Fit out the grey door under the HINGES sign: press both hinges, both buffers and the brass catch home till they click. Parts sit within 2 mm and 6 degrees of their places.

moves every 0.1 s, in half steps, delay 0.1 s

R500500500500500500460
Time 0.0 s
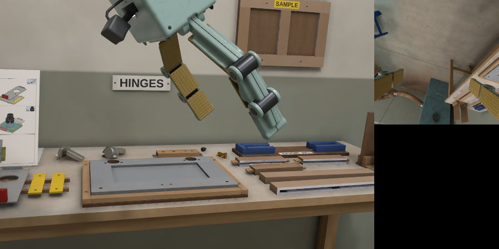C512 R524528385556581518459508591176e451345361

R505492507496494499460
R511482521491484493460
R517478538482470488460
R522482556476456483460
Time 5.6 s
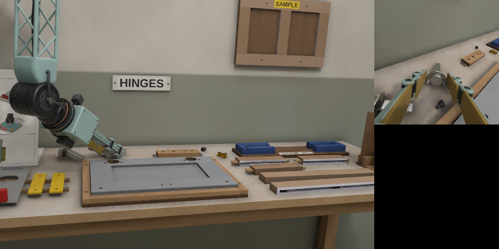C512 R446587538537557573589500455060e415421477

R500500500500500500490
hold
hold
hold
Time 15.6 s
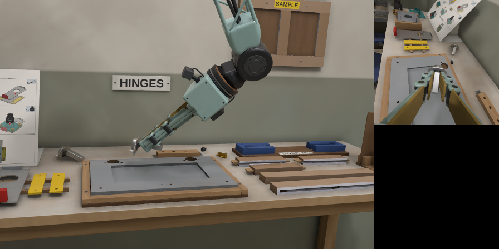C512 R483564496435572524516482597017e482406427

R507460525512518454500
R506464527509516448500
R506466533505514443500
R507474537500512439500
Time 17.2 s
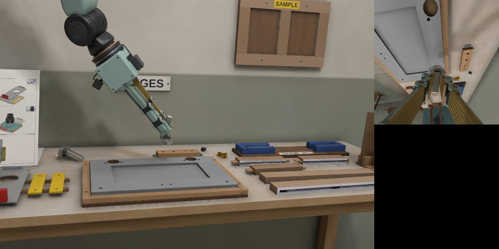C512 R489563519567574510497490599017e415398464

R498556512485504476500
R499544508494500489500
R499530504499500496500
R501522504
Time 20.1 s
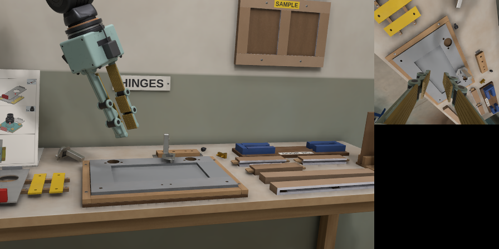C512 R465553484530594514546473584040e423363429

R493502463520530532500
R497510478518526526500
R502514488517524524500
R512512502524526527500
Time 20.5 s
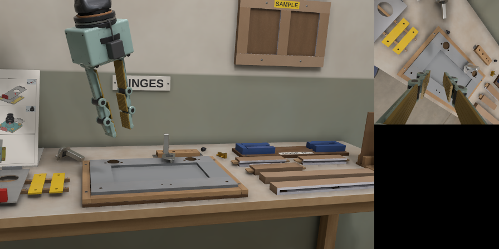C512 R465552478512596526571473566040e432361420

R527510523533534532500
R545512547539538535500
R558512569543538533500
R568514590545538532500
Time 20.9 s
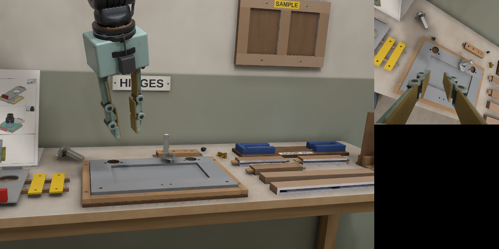C512 R471554484501590544588478542040e448368418

R574518601549536532500
R572524601550534530500
R565530594550532528500
R549540582543526522500
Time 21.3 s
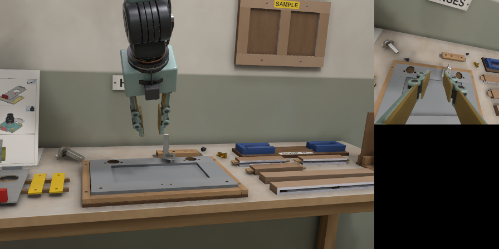C512 R487559508498569572599493509040e467387424

R533558564530516514500
R514562547519508508500
R502552532510504503500
R498534518
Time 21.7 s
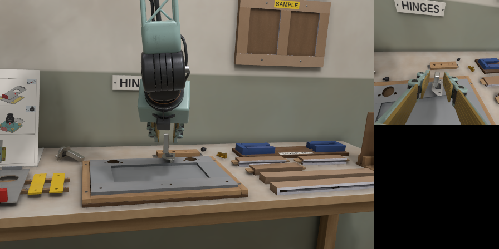C512 R492569518499559581600500502040e476406433

R497516508
hold
hold
R498500500
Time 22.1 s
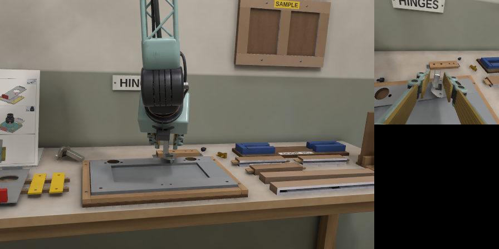C512 R492572519499557582600500501040e477408434

hold
hold
R500502500
R500506500500500500460
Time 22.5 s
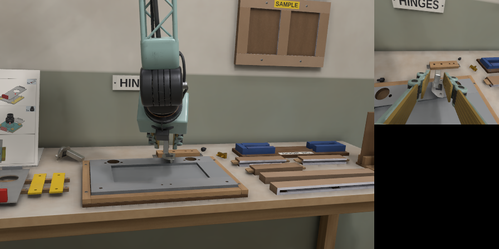C512 R492573519499557582600500501040e477408434

hold
hold
hold
hold
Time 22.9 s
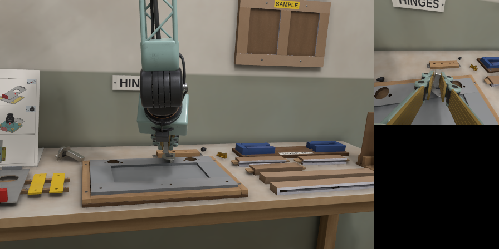C512 R492573519499557582600500501014e477409435

hold
R500498500
R500486500
R500474500500504500500
R504466503500518500500
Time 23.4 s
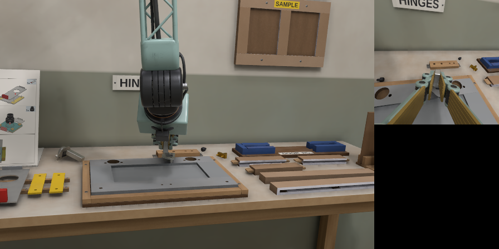C512 R492571519500557582600500500014e476406434

R509468507500532500500
R513472510498542498500
R517478510498548498500
R520486512498550498500
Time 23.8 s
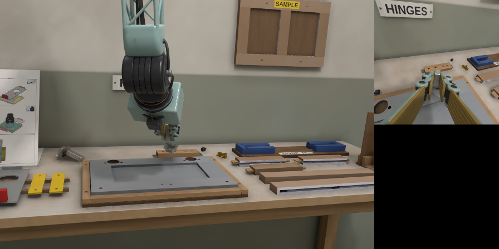C512 R494565521517558580598501478014e464400439

R524490513500552498500
R526494515499552496500
R526496515497552496500
R524500515498552498500
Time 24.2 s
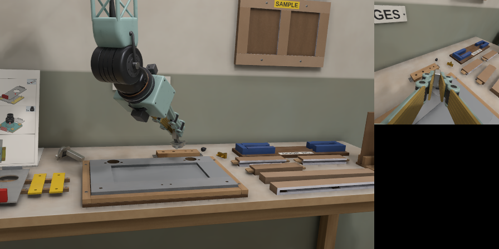C512 R500563523543557570585501447014e450398448

R522502515498550498500
R520508513497548496500
R520510512497548496500
R518514512500548498500
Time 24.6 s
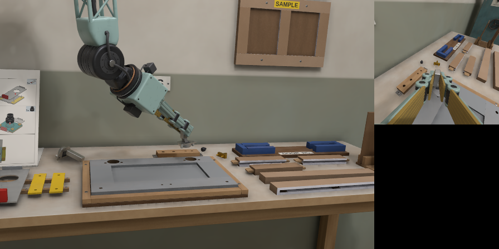C512 R505564526563558551562501422014e437401458

R513516510500546498500
R511522509498542498500
R507526505498540498500
R503528504500526498500
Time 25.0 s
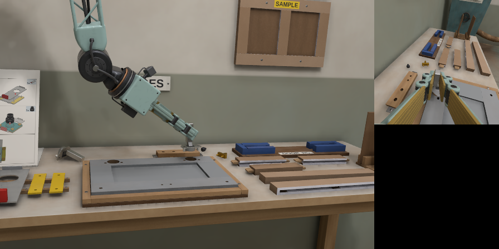C512 R508567528576558529535500406014e428409467

R498524502500512498500
R500514500
hold
hold
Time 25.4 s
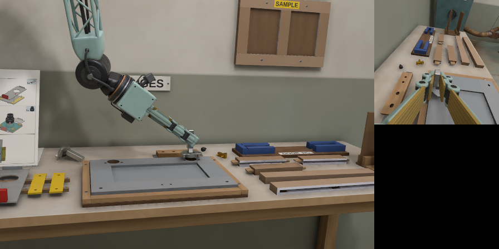C512 R508572528579558521527500404014e427413470

hold
hold
R502504500502500500500
R502510500
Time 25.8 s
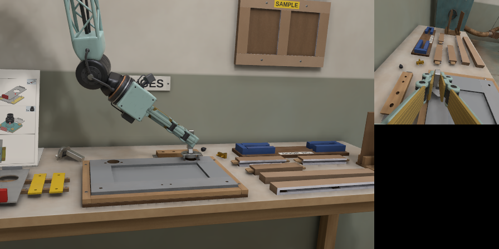C512 R508572528579558522527500404014e427413469

R502512500
R500510500
R500510500500502502500
R500510500
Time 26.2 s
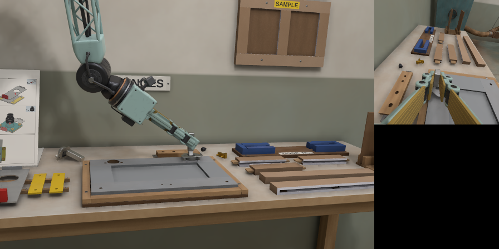C512 R509574528579558522526501403014e427415470

R500510500
R500510500
hold
hold
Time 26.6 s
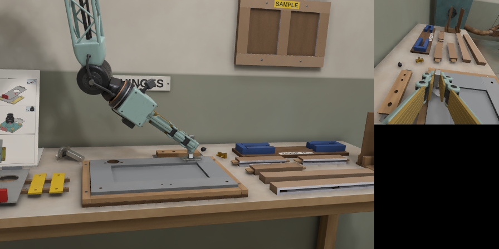C512 R509576528579558522526501403014e428416471

hold
R500510500
R500516500
R500522500
R500528500
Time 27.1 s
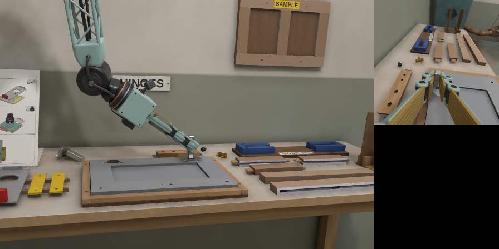C512 R509576528579557521526500403014e427417471

R500528500
hold
hold
R500512500
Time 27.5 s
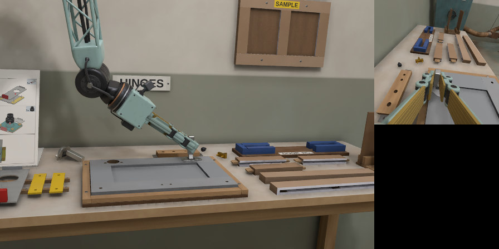C512 R509576528580556522526501403014e427418472

R500502500
R500498500
hold
hold
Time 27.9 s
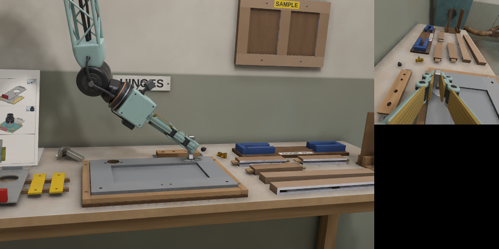C512 R509576528579558522526500403014e428417471

R500498500500500500520
hold
hold
hold
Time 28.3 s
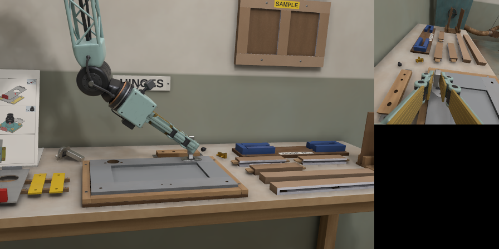C512 R509576528579558522526500403031e428417471

hold
hold
R496492499
R488478498
R477456495
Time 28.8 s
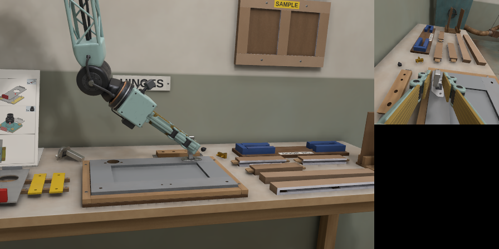C512 R508575528579558522526500403034e427415470

R467438492500498500500
R460436491500486500500
R457454492498468502500
R455474494496456503526
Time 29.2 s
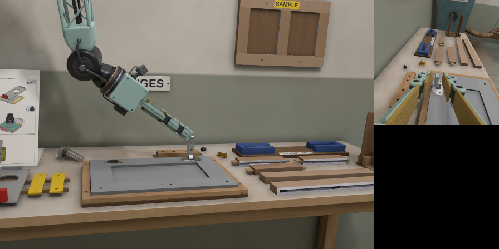C512 R501563527577558528533501406034e423402464

R451486494496450501500
R443490495496448501500
R435496497496446503500
R429496495497444504500
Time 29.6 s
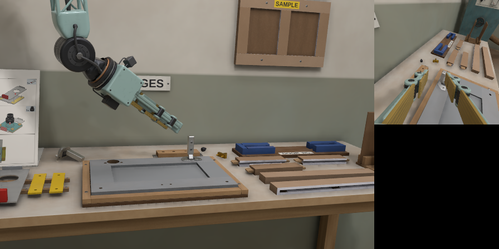C512 R489560525563559551564498423060e427394457

R419500497497440504500
R413504495497438504500
R407508496497436504500
R403510497497434504500
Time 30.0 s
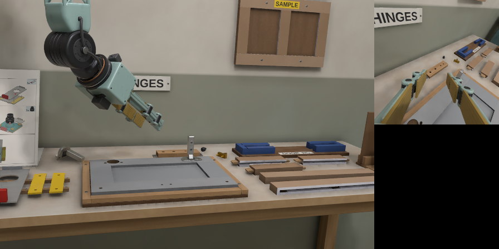C512 R472559524538561569589496455060e434390451

R400514495497432506500
R403518497497432506500
R407522496497432506500
R413524497497434506500
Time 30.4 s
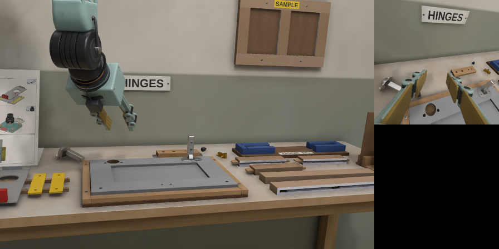C512 R452562523505564577600496498060e442391447

R423524498497436506500
R431526499497436506500
R441530500497438506500
R452532500497442504500
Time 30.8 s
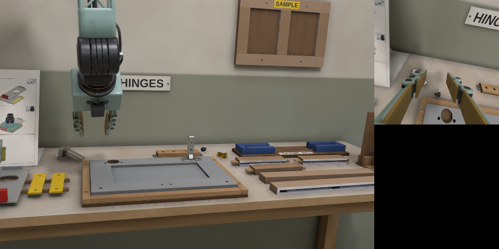C512 R435567523471566569592498540060e449396447

R462534503497454504500
R473538506498468502500
R485532506500482502500
R492514503
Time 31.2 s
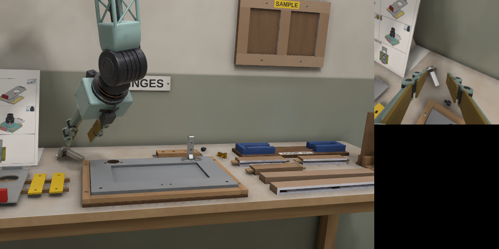C512 R428575524452567557576500565060e453405451

hold
R500498500500500500500
hold
hold
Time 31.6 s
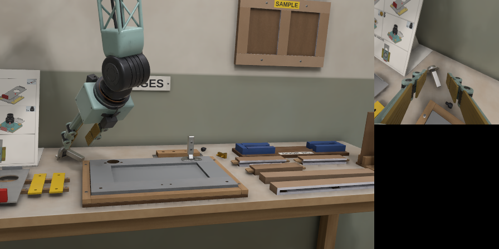C512 R427575524450566556575501566060e453405451

R499508504
R493522509
R489536511
R487542512
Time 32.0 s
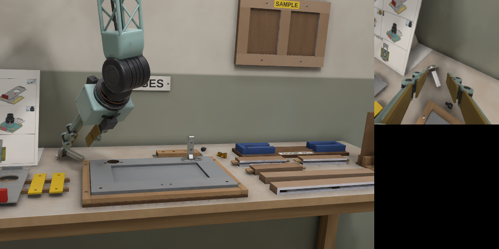C512 R427578525450566556575501566060e453409454

R489536511
R491528509
R495520507
R497514504
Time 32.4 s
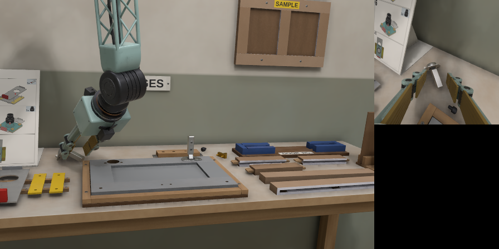C512 R424586527450566556575501566060e453415458

R496508503
R498504502
hold
R500500500500500498460
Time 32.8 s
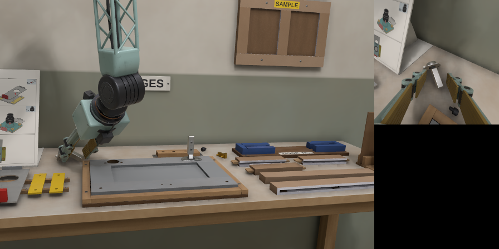C512 R424587528450566556575501566060e452416459

R500500500500500500460
R500500500500500500460
R502500500500500500460
R500500498500500500464
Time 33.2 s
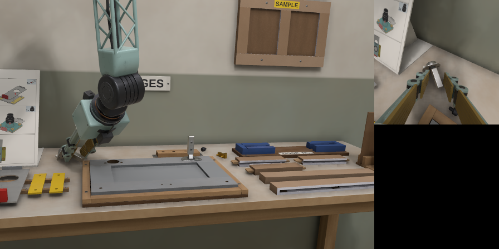C512 R424587528450566556575500566029e452416458

R500500500
hold
hold
hold
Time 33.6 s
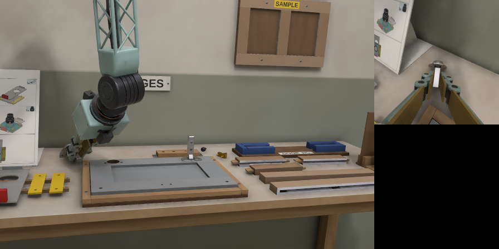C512 R424587528450566556575500566017e452416458

hold
R500488500
R498472502
R497452506504500497500
R492444517511498492500
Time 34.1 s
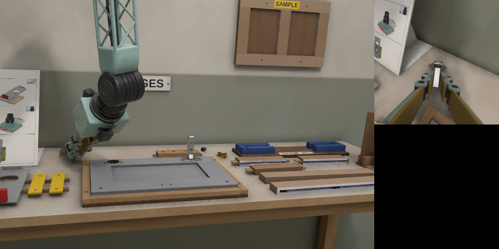C512 R424583528451566556575500566017e451411457

R483446537522498483500
R477454557533498473500
R485466556536500467500
R500472544533502463500
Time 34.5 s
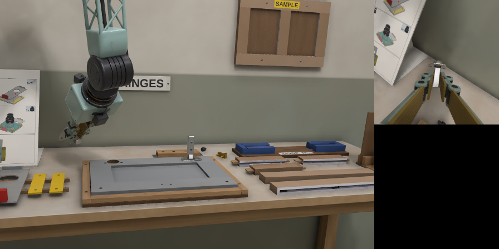C512 R420573537459563566572478566017e441404458

R516474528529504458500
R530476512524506452500
R542480494517508447500
R554482479513510444500
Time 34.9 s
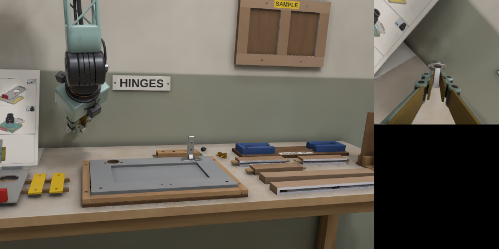C512 R424567542479558579561445557017e433401459

R561484462504512441500
R568486447496512440500
R572490434490512437500
R575494423484512438500
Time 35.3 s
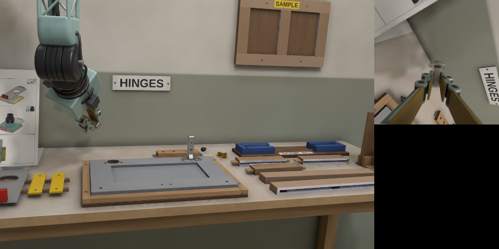C512 R439563531512559580532421553017e427396459

R572496416478512438500
R566496408474510441500
R564500405468510444500
R561504399464510444500
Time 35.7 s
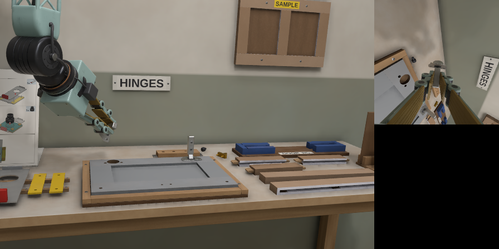C512 R453562513539560570501424565017e422393459

R555506396461510447500
R549508395457508449500
R540510394453508452500
R535510397452506454500
